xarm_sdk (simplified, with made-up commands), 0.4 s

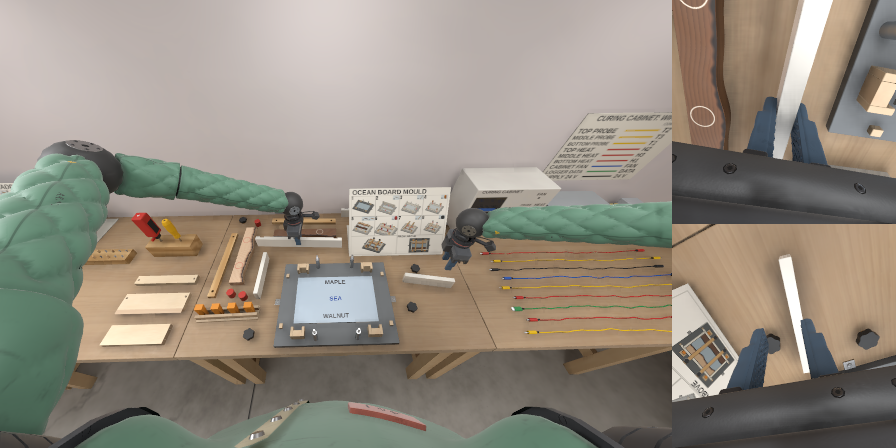R 612 -409 140, 0 0 -100, -99 13 0, 33. L 762 157 85, 1 -2 -100, -100 3 -1, 16. Base. Head 0 46. Camera 149 -3 830, 69 0 -72, 0 -100 0
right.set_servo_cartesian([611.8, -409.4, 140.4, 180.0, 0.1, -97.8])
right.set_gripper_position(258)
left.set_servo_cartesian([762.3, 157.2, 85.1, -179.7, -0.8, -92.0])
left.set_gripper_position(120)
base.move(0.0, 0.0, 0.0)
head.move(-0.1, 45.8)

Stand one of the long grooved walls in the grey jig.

right.set_servo_cartesian([611.0, -409.4, 141.3, 180.0, 0.2, -97.7])
left.set_servo_cartesian([677.8, 117.4, 155.4, -179.8, -2.5, -90.5])
left.set_gripper_position(0)
head.move(0.0, 45.6)
